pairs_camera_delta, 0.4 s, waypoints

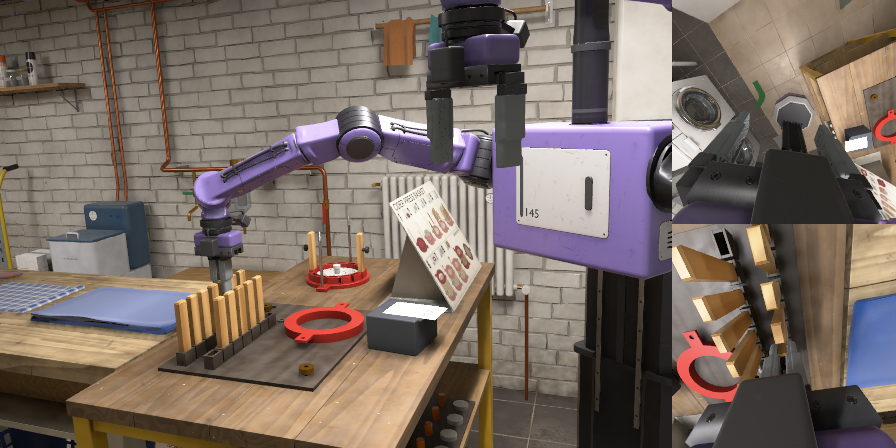R -250 137 1340, 6 98 19, -93 -2 38, 11. L 153 -78 676, 6 98 19, -52 -13 84, 94. Base. Camera 494, -6 -98 -19

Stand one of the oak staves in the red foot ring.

R: position x=-3 y=-49 z=-9 rotation rx=-0.4 ry=+0.0 rz=+0.2 grip=-11 | L: position x=-1 y=+0 z=+0 | base forward=+0 left=+0 turn_left=+0.0
